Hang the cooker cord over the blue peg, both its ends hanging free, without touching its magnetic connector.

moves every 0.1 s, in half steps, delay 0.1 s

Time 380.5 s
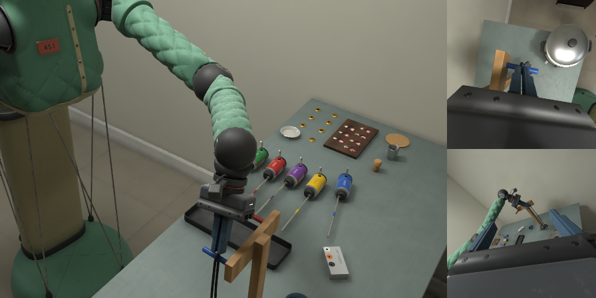C536 R387669447599507492490543410110e281760517 L508712449489589455418518555005e502695597

hold
hold
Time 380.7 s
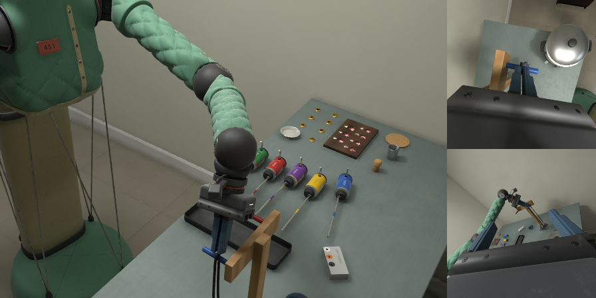C536 R387669447599507492490543410110e281760517 L508712449489589455418518555005e502695597

hold
hold
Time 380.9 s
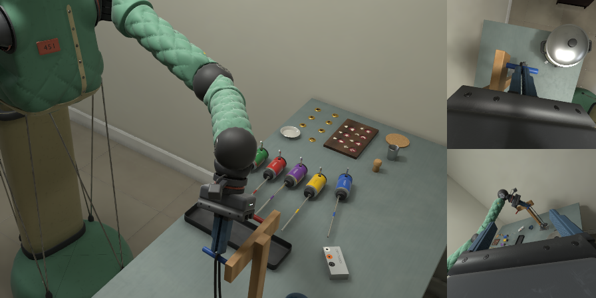C536 R387669447599507492490543410110e281760517 L508712449489589455418518555005e502695597

L498498504500500500515
hold
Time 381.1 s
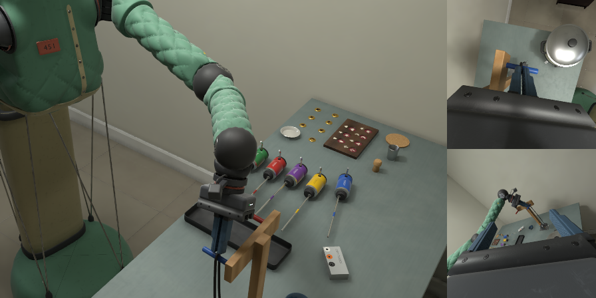C536 R387669447599507492490543410110e281760517 L508712449489589455418518555005e502695597

hold
L500496504
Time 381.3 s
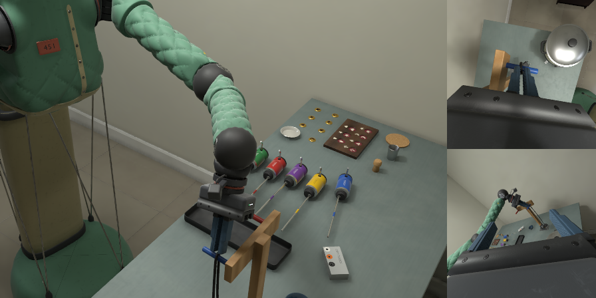C536 R387669447599507492490543410110e281760517 L507712449489589455418518555018e502695597

L500490508
L501476516
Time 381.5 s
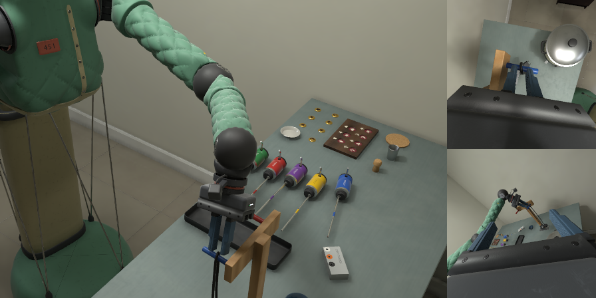C536 R387669447599507492490543410110e281760517 L508712449489589455418518555020e502694597

L500454530
L494434546
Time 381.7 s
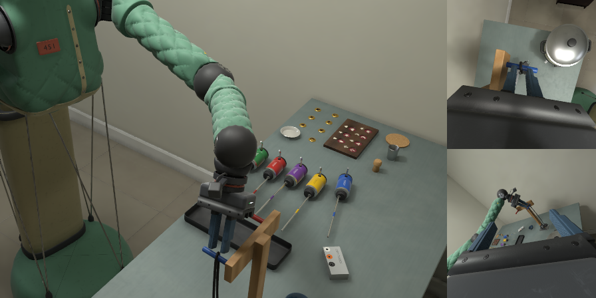C536 R387669447599507492490543410110e281760517 L508711450489589455418518555020e503694598

L477428559498502502540
L458436570500500502540e521506521
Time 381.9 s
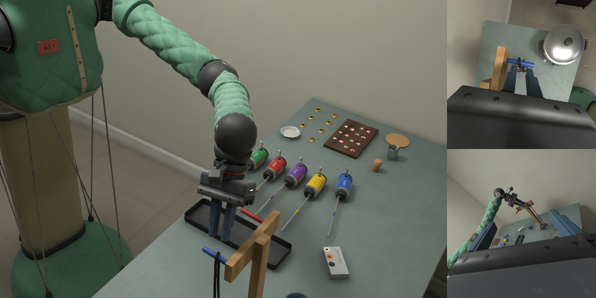C536 R387669447599507492490543410110e281760517 L507704454489589455418518555020e506693601

L444448571500500500540
L437454567500500500540
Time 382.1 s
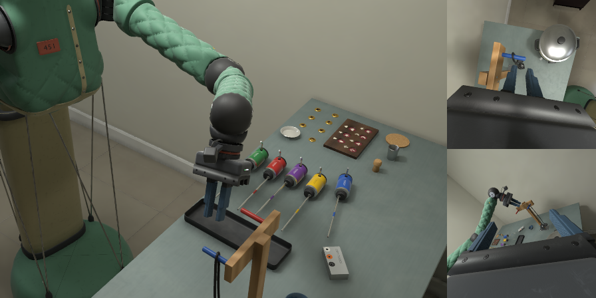C536 R387669448599507492490543410110e281760517 L503697461488588454418518555021e511694606

L447462557502500502528
L462474542502502502500
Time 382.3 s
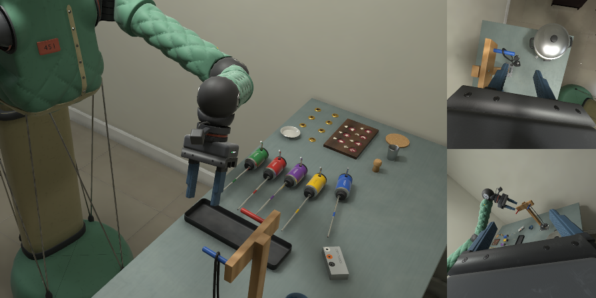C536 R387669448599507492490543410110e281760517 L496693468489588454418518555061e514695610

L479484525
L491492513
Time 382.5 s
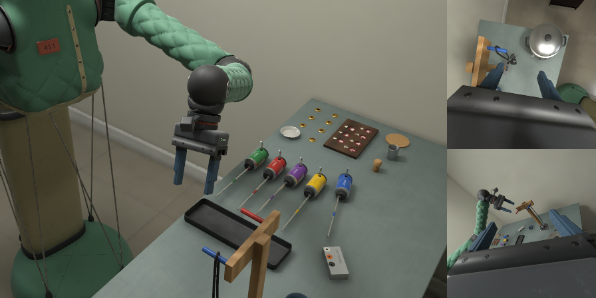C536 R387669447599507492490543410110e281760517 L492690473488588455418518555070e516696611

L496494506500500500500
hold
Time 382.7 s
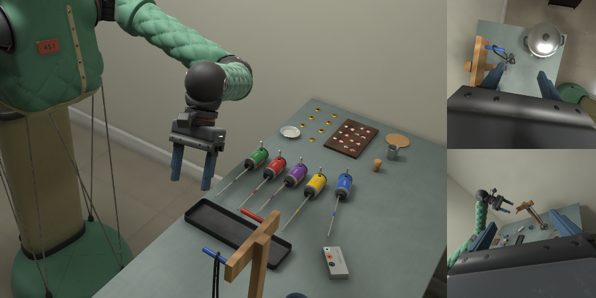C536 R387669447599507492490543410110e281760517 L491689474488588455419517556070e516696612

L500496504
hold
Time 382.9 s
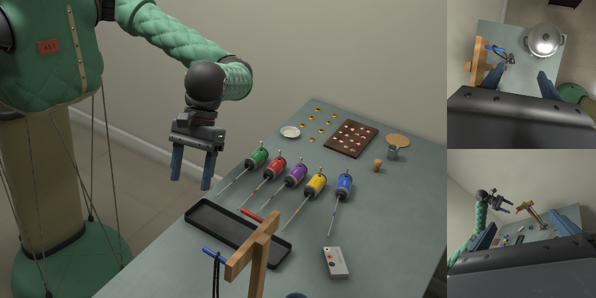C536 R387669447599507492490543410110e281760517 L491689474488588455419517555070e516695612

hold
hold
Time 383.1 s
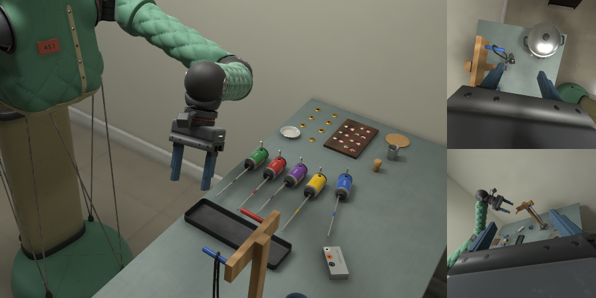C536 R387669447599507492490543410110e281760517 L491689474488588455419517555070e516695612

hold
hold
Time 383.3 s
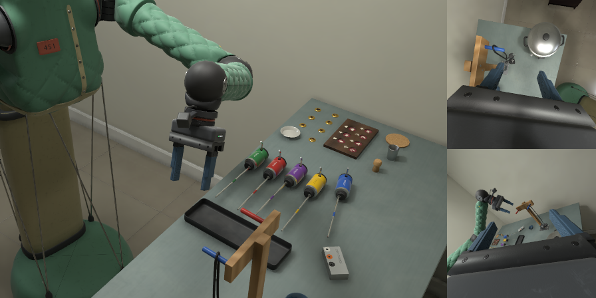C536 R387669447599507492490543410110e281760517 L491689474488588455419517555070e516696612

hold
hold
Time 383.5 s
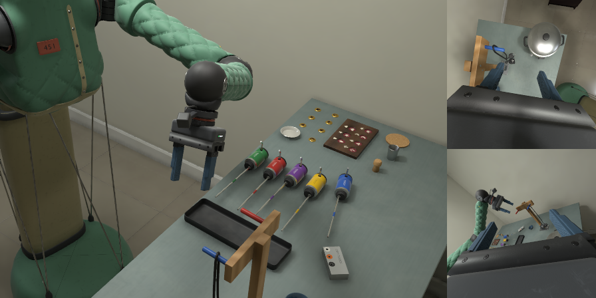C536 R387669447599507492490543410110e281760517 L491689474488588455419517555070e516696612

hold
hold
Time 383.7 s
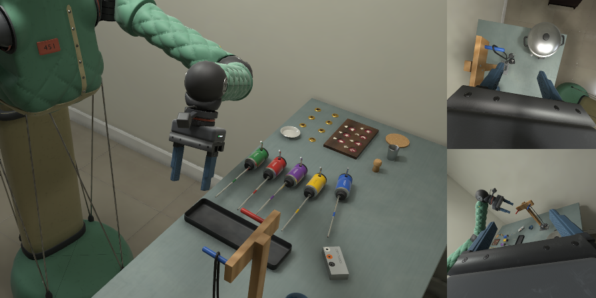C536 R387669447599507492490543410110e281760517 L491689474488588455419517555070e516696612

done
